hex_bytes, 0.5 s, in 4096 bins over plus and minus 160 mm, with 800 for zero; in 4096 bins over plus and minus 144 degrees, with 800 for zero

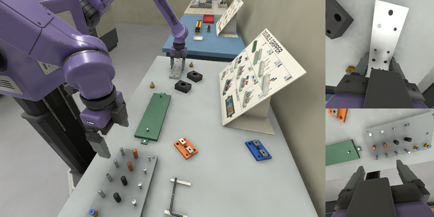R -131 331 246, 0 100 0, -27 0 -96, 94. L 90 457 874, -1 100 0, -97 -1 23, 58. Base. Camera 471, 0 68 73, 100 0 0

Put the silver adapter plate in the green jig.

8008008008008008000008807F05868008008007DA800800800
